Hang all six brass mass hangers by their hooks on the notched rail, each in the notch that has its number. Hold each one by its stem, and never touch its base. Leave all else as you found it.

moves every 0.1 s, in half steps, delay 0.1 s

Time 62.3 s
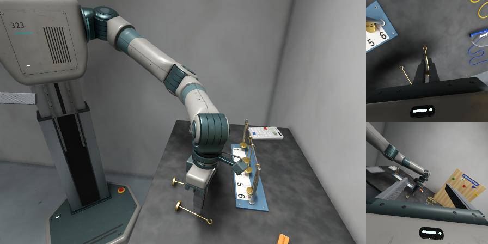C529 R418539346599507509511460409128e321606374 L512627352494600503457500410009e499557434

L497544508
L503526514
L509512522
L512502532
L513498534
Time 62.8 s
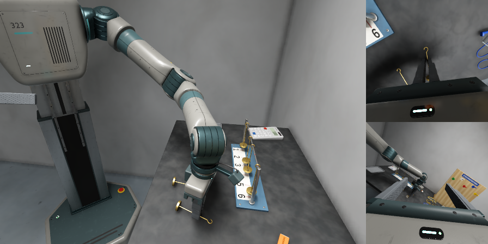C529 R418539346599507509511461409128e321606374 L512635354494600504457501410010e497561435

L509498524
hold
hold
hold
hold
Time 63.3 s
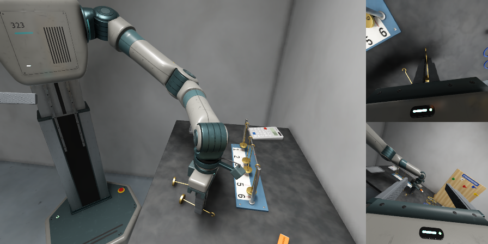C529 R418539347599507509511460409128e321606374 L514636359494600504457501410009e500562440

hold
L496496501500500500490
hold
L498498501
hold
L499498503
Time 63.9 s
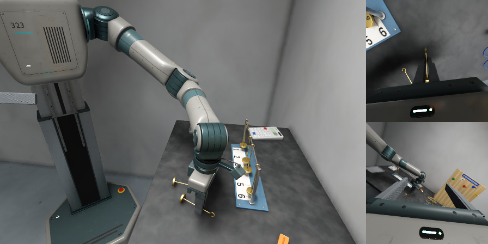C529 R418539347599507509511460409128e321606374 L514636359494600504457501410010e500562439

hold
L500482504496498491500
L504456509493496477500
L509432518488496464500
L513422529486494458500
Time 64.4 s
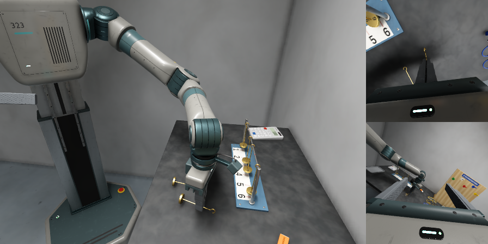C529 R418539346599507509511461409128e321606374 L514632359501600501459502409002e501562442

L518424542487494456500
L524430553487492456500
L530438563487492456500
L536446572487492456500
L539454581487492456500
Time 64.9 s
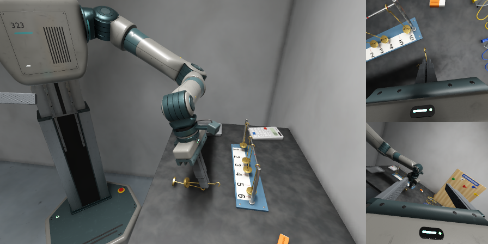C529 R418539346599507509511460409128e321606374 L519618369533594493464505407002e509560456

L543460586487492454500
L547464591489492453500
L551470594489492453500
L554474597487492454500
L555480599487492454500
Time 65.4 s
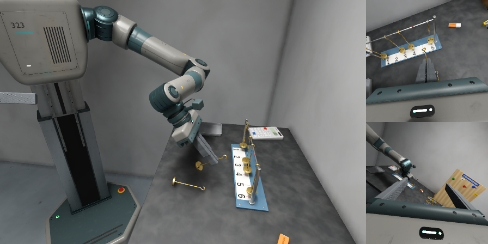C529 R418539347599507509511460409128e321606374 L529610387562577487471507404002e514559474

L556484596487492454500
L557486594487492454500
L558490591489492453500
L559492587489492453500
L560496580488492451500
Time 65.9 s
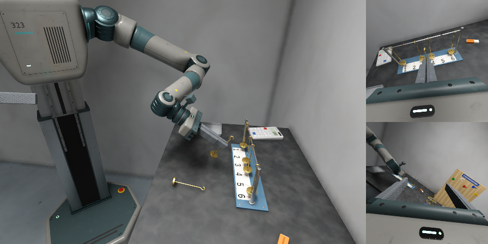C529 R418539347599507509511460409128e321606374 L541608406584552485479506402002e516559492

L559498572486494452500
L558502562486494452500
L558502551487494454500
L555502539487492454500
L552504525487492454500
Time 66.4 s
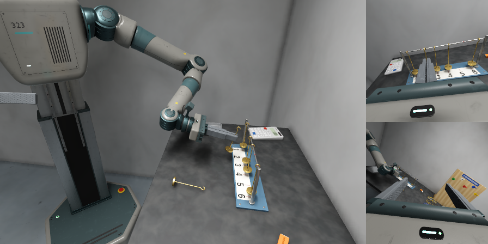C529 R418539347599507509511460409128e321606374 L554608419597520486486503401002e514561502

L542502514490494461500
hold
L508498503498500488500
L501496502499500496500
hold
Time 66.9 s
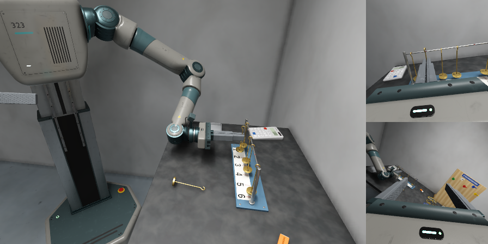C529 R418539347599507509511460409128e321606374 L561609422599499489489500401002e512567500

hold
hold
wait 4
L510498498
L520498497
L524500495500498500500
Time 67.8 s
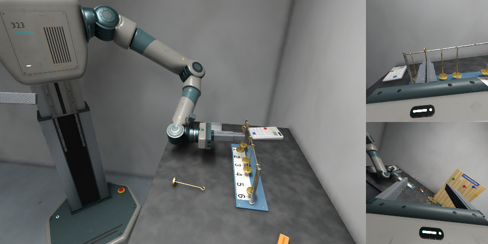C529 R418539347599507509511460409128e321606374 L562609422599498489489500401002e512567500

L518504497
L514506497e501498487
L508508499
L506508498
L500508500
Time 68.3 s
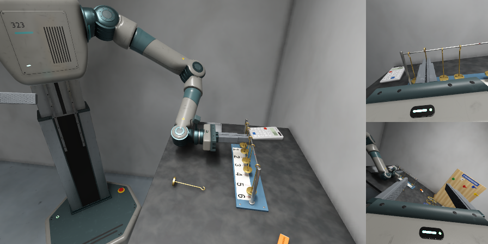C529 R418539347599507509511460409128e321606374 L566611421599498490490500401002e512566499

L498506501
hold
hold
hold
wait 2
L498496501500500500510
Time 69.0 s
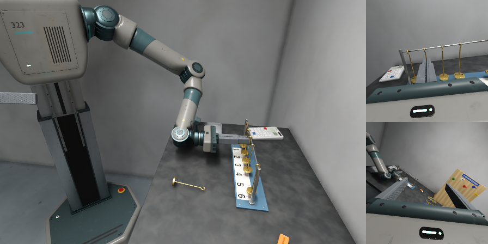C529 R418539347599507509511460409128e321606374 L566612421599499490490500401002e511567498

L498496501500500500508
hold
hold
hold
hold
L464496501503502514500
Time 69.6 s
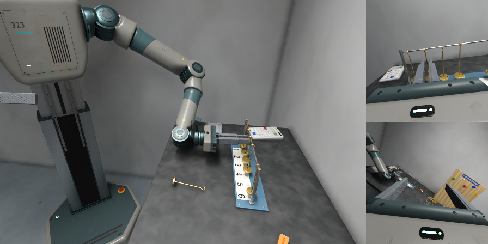C529 R418539347599507509511460409128e321606374 L566612421599499490490500401009e512567498

L432496500504502528500
L408494494507502540500
L401494488507502547500
L404494479508502548500
L408496471508502548500
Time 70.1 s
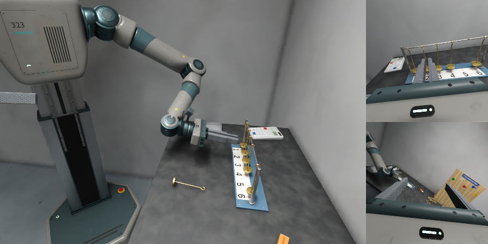C529 R418539347599507509511460409128e321606374 L552612420597522489488501401009e513564501

L411496463507502547500
L415498457507502547500
L420498451507502547500e504496449
L423500448510502548500
L426502445510502548500
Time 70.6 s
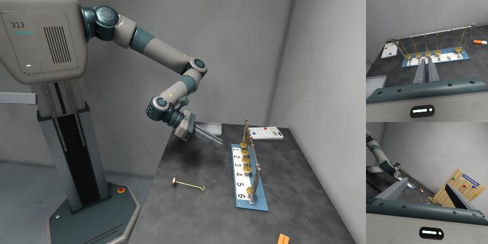C529 R418539347599507509511460409128e321606374 L535612411584553490487502401009e514564496

L429502441508502548500
L434504439508502548500
L439506440508502548500
L444510442508502548500
L448514443508502548500
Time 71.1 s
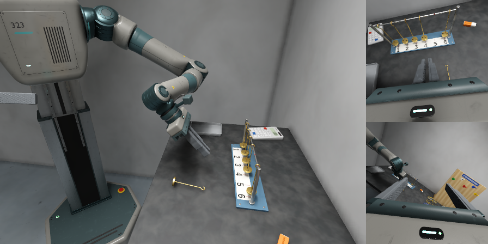C529 R418539347599507509511460409128e321606374 L522613399561579493485503401009e513563483

L453516445505502547500
L457518448505502547500
L461522453505502547500
L466524455508504548500
L471528462508504548500
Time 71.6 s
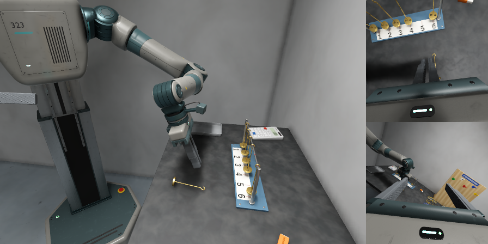C529 R418539347599507509511460409128e321606374 L513618388532595496483502402009e512564473

L475532469506502549500
L481538477505502547500
L485538484504502545500
L490528491503502531500
L492514497500500517500
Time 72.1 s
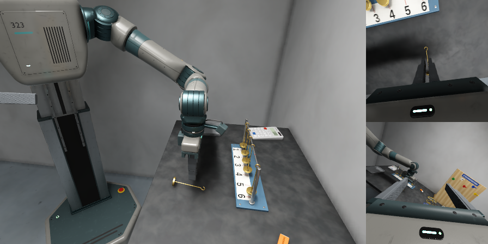C529 R418539347599507509511460409128e321606374 L509625382498600501480501402009e510565467

hold
hold
L499498503500500500500
hold
hold
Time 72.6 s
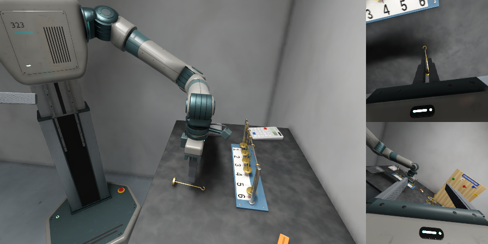C529 R418539347599507509511460409128e321606374 L509627382493600501480500402009e509566466

L498522505502498499500
L497542508
L495552508
L498544505500498500500
L501526513
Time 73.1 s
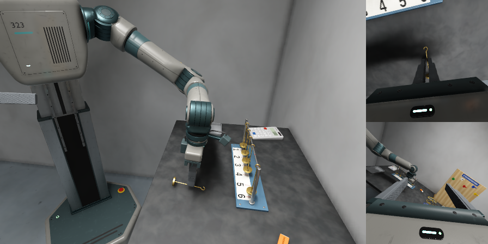C529 R418539347599507509511460409128e321606374 L508633383493600502481501402009e508568466

L502512523
L503502531
L504498533
L503498525
hold
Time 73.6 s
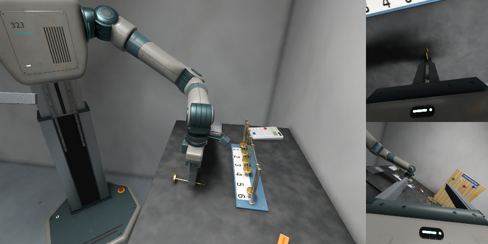C529 R418539347599507509511460409128e321606374 L509635387493600502482501402010e508569471

hold
L499498503
hold
hold
hold
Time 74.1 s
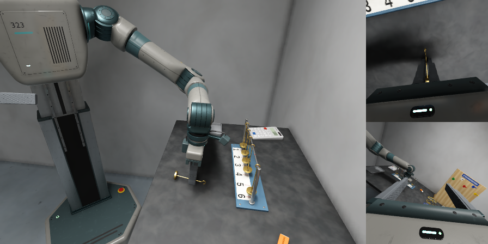C529 R418539347599507509511460409128e321606374 L509636388493600502482501402009e509569472

hold
L499498503
hold
hold
hold
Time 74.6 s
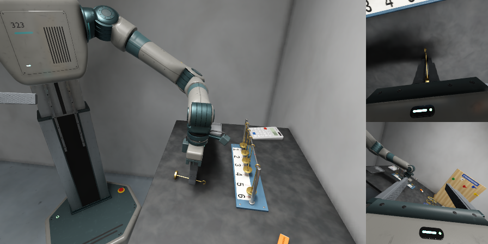C529 R418539347599507509511460409128e321606374 L510636389493600502482501402009e509569472

L499498503500500500490
hold
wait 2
L498482501499500492500
L502456499496500478500
L508432499495498464500
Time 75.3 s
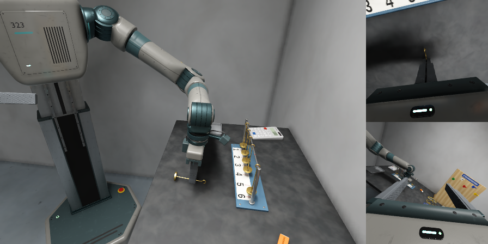C529 R418539347599507509511460409128e321606374 L510635389494600502482501402002e509569473

L512420498492498456500
L516424498493498453500
L523430498493498453500
L529438498495498453500
L533446498495498453500
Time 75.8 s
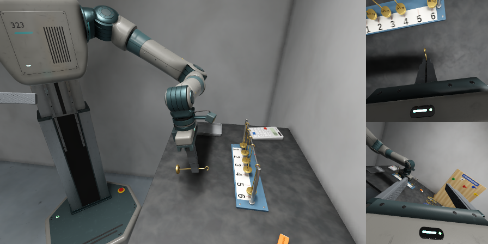C529 R418539347599507509511460409128e321606374 L513621388523597497483501401002e511565474

L537452497492500452500
L541458495492500452500
L544462496492498452500
L547466495492498452500
L549474494492498452500
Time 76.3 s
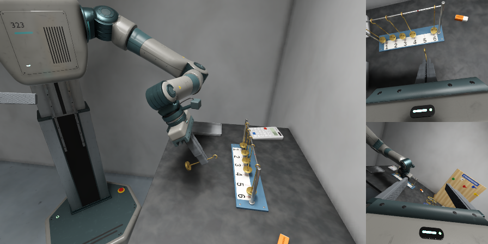C529 R418539347599507509511460409128e321606374 L521612387554584493484502401002e512563472

L552478495492500452500
L554484495492500452500
L556486496492498452500
L555490494492498452500
L555492494492498452500
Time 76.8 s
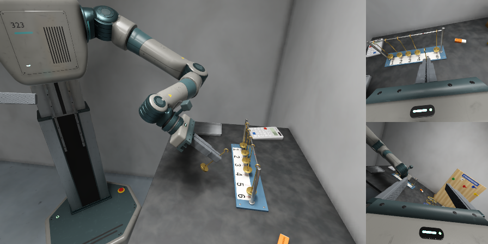C529 R418539347599507509511460409128e321606374 L532608386579560490486502401002e512563471

L555496494492500452500
L555498494493500453500
L555500494493500453500
L555502494492500452500
L555502494492500452500
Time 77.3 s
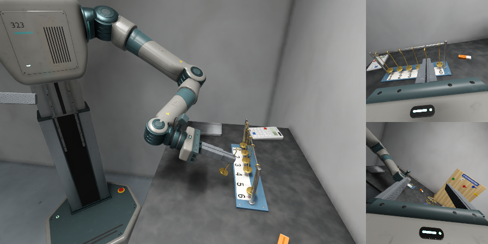C529 R418539347599507509511460409128e321606374 L544608385595530489488501401002e509567469

L553504493492500452500
L543502494494500462500
L525500497497500475500
hold
L501496502499500496500
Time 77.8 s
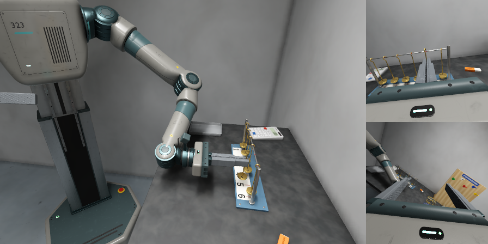C529 R418539346599507509511460409128e321606374 L555609383599500489489501401002e505571465

L499498503
hold
L501498502
L511498500
L521498499
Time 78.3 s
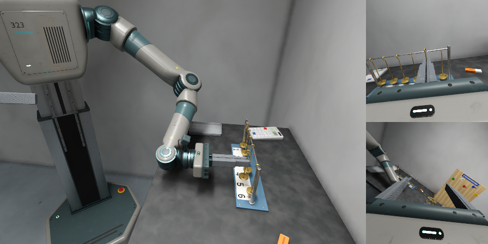C529 R418539347599507509511460409128e321606374 L555609383599499489489500401002e505572465

L525500497
L522504496
L516506496
L510508498
L504508500
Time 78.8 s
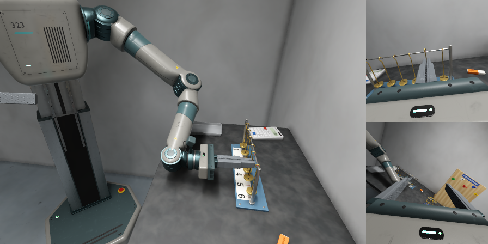C529 R418539347599507509511460409128e321606374 L559610383599498489489500401002e505571464

L501508502
hold
L498502501
hold
hold
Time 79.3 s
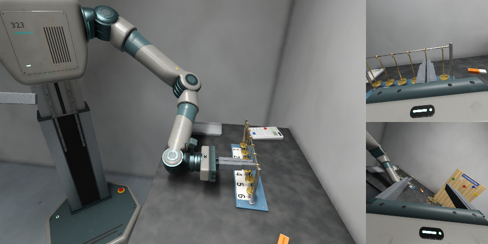C529 R418539347599507509511460409128e321606374 L560612382599499489489500401002e504572464

hold
L498496501500500500510
L498496501500500500508
hold
hold
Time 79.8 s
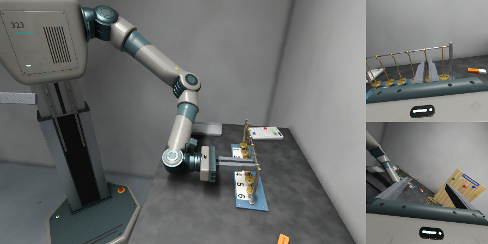C529 R418539347599507509511460409128e321606374 L560612382599499489489500401009e504572464

L499498503
hold
hold
L455498506
L418498510
L418500510
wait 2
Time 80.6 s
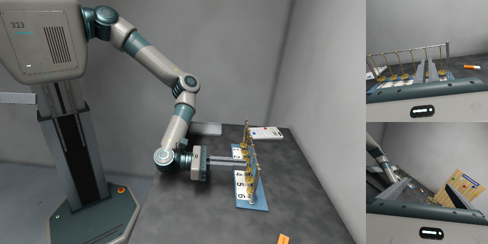C529 R418539347599507509511460409128e321606374 L551612383599499489489500401009e503574464

L494498502
hold
hold
L482496505501500513540
L467496508503500525540
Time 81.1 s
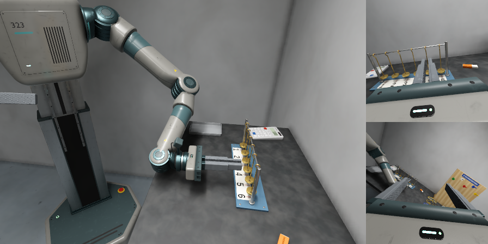C529 R418539347599507509511460409128e321606374 L549612384599499489489500401009e503575464

L454492513503500535540
L449490517504502539540
L446484522505502541540e524476525
L446480527505502541540e524474525
L444472532505502541537
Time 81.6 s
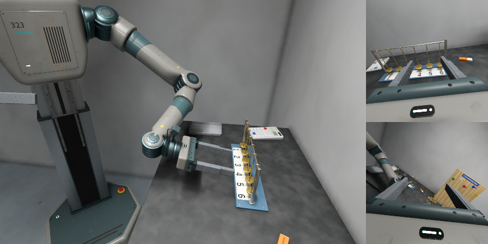C529 R418539347599507509511460409128e321606374 L541611386597521489488500401091e506572469

L443466536505500541500
L441462542505500541500
L443460543505500536500
L459468533504500526500
hold
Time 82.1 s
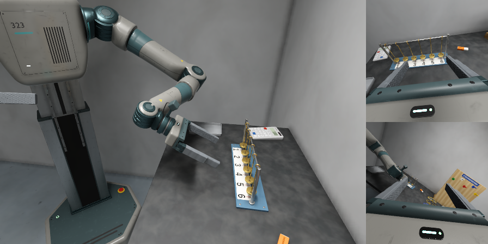C529 R418539347599507509511460409128e321606374 L529605393587549489487499401128e511566475

hold
hold
hold
L496498501500500500500
hold
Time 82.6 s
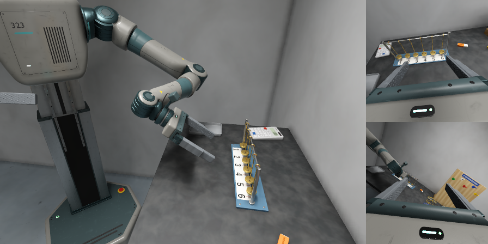C529 R418539346599507509511461409128e321606374 L527603395583554489487500401128e512565477

hold
hold
hold
hold
hold
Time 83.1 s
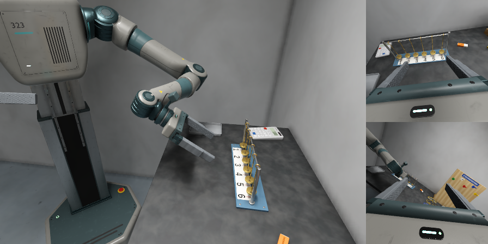C529 R418539347599507509511460409128e321606374 L527603395583554489487500401128e512565477

hold
hold
hold
hold
hold
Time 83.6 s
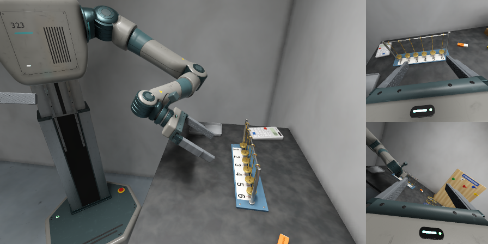C529 R418539347599507509511460409128e321606374 L527603395583554489487500401128e512565477

done
